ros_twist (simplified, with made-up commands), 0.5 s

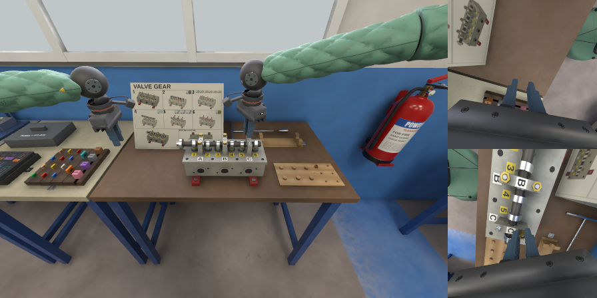R 689 -90 164, 0 0 -100, 89 46 0, 12. L 656 389 151, 0 -1 -100, -100 -9 0, 21. Base. Head 0 39. Camera 146 2 532, 77 0 -64, 0 -100 0

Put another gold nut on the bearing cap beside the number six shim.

right_twist: {linear: {x: 0.005, y: -0.001, z: -0.001}, angular: {x: 0.01, y: 0.00, z: -2.09}}
right_gripper: {position: 0.000}
left_twist: {linear: {x: 0.000, y: 0.000, z: 0.000}, angular: {x: 0.00, y: 0.00, z: 0.00}}
left_gripper: {position: 0.021}
cmd_vel: {linear: {x: 0.000, y: 0.000}, angular: {z: 0.000}}
head: {pan: 0.00, tilt: 0.00}
